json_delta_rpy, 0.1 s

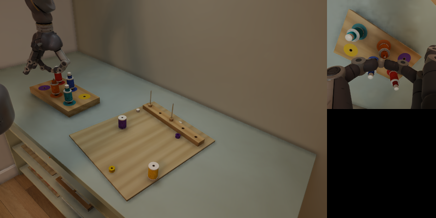R 551 331 159, 0 0 -100, -37 93 0, 10, tips 0 -19 157, 30 103 173, 0 14 159, -30 107 171. Base. Camera -55 -521 606, 76 37 -53, 49 -87 8

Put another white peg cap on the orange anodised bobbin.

{"arm": {"position": {"x": 1.2, "y": 2.4, "z": -7.0}, "grip": 0.00}}
